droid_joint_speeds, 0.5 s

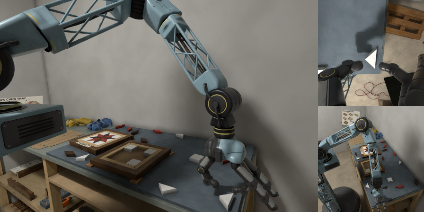R joints 29 58 -39 111 65 34 -7, 361 -535 57, -1 -4 -100, -25 -97 4, 39, tips 0 -32 158, 30 124 157, 0 30 160, -30 125 157. Torso joints 666. Base. Camera -181 -535 420, 92 36 -17, 36 -93 -4

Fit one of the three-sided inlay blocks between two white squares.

[0.05, 0.07, 0.08, -0.03, 0.07, -0.07, -0.04, 0.80, 0.000, 0.010, -0.001, 0.000, 0.000, 0.000, 0.000, -0.010, -0.001, 0.000, 0.000, 0.000, 0.000, 0.000, 0.000, 0.000]
